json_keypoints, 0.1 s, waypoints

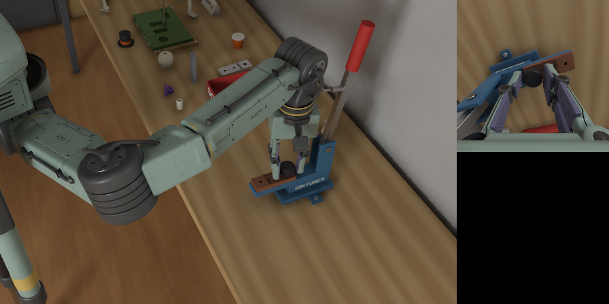R 600 -337 84, 0 0 -100, -83 56 0, 36. Base. Camera -2 -875 927, 45 54 -71, 78 -63 1
{"arm": {"points": [599.9, -336.6, 204.5, 622.9, -352.5, 84.5, 576.7, -321.0, 84.5]}, "base": [0.0, 0.0, 0.000]}

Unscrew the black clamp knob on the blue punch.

{"arm": {"points": [599.7, -336.9, 204.4, 606.2, -364.3, 84.5, 593.5, -309.8, 84.4]}, "base": [0.5, 0.2, 0.000]}
